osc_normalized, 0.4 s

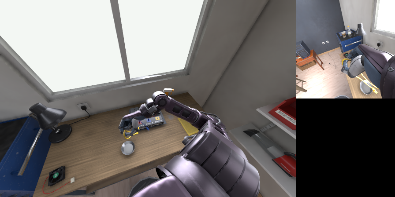R 300 -87 444, -43 67 -60, 84 54 0, 0, tips 14 36 91, 16 43 92, 6 38 53, -8 36 47, -18 35 43. Base. Head -39 46. Camera 113 -54 834, 54 -43 -72, -62 -78 0

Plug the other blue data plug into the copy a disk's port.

[-0.040, 0.080, 0.018, 0.039, 0.006, 0.099, 1.00, 0.000, 0.000, 0.000, 0.000, 0.000, 0.000, 0.000, 0.000, 0.000, 0.000, 0.000, 0.000, 0.000, 0.000, 0.000, 0.000, 0.000, 0.000, 0.000, 0.000]
